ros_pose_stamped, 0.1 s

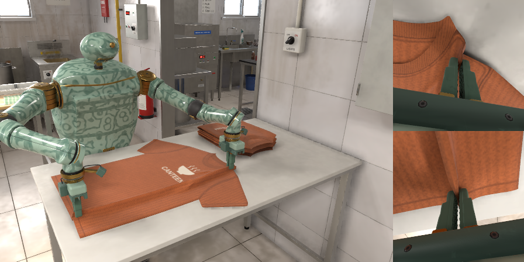R 612 -303 33, 0 -1 -100, 100 -9 0, 5. L 663 320 32, 0 -1 -100, 100 -8 0, 5. Base. Camera 1527 -550 652, -73 58 -36, 62 79 2
right_pose: {position: {x: 0.6122, y: -0.3030, z: 0.0330}, orientation: {x: 0.738, y: 0.675, z: -0.002, w: 0.003}}
right_gripper: {position: 0.0054}
left_pose: {position: {x: 0.6629, y: 0.3198, z: 0.0320}, orientation: {x: 0.735, y: 0.678, z: -0.001, w: 0.005}}
left_gripper: {position: 0.0048}
base: {forward: 0.0000, left: 0.0000, turn_left: 0.000}

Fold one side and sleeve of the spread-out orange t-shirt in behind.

right_pose: {position: {x: 0.6009, y: -0.3033, z: 0.0493}, orientation: {x: 0.738, y: 0.675, z: -0.003, w: 0.002}}
right_gripper: {position: 0.0004}
left_pose: {position: {x: 0.6516, y: 0.3215, z: 0.0493}, orientation: {x: 0.735, y: 0.678, z: -0.003, w: 0.003}}
left_gripper: {position: 0.0069}
